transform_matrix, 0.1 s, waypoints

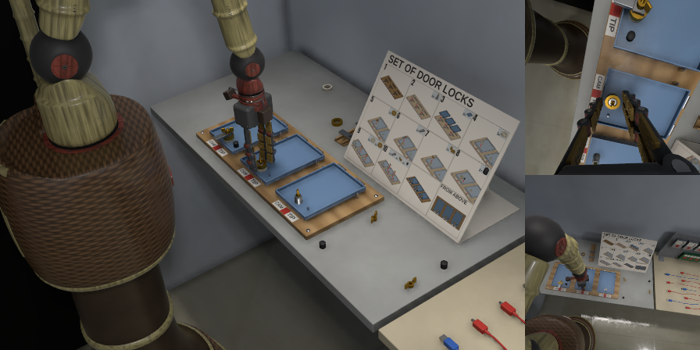R 435 11 876, 0 0 -100, 85 52 0, 41. Base. Camera 86 -1443 1959, 19 77 -61, 95 -31 -10
matrix: -0.519 0.855 0.001 0.435 0.855 0.519 0.000 0.011 0.000 0.001 -1.000 0.876; gripper: 0.041
base: 0.000 0.000 0.000

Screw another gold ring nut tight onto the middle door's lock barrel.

matrix: -0.869 0.495 0.000 0.435 0.495 0.869 -0.001 0.011 0.000 -0.001 -1.000 0.875
